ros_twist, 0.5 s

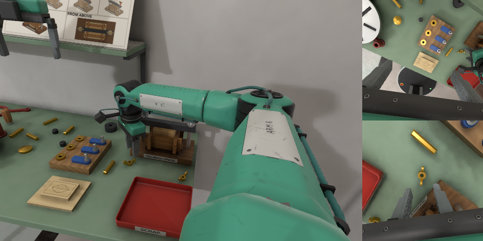R 656 -200 70, 0 -1 -100, 88 47 0, 40. L 683 47 374, 0 0 -100, 0 -100 0, 110. Camera 119 -240 503, 84 -19 -50, -17 -98 10

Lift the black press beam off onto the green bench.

right_twist: {linear: {x: 0.068, y: -0.138, z: 0.181}, angular: {x: 0.01, y: 0.00, z: -0.99}}
right_gripper: {position: 0.040}
left_twist: {linear: {x: 0.000, y: 0.000, z: 0.000}, angular: {x: 0.00, y: 0.00, z: 0.00}}
left_gripper: {position: 0.110}
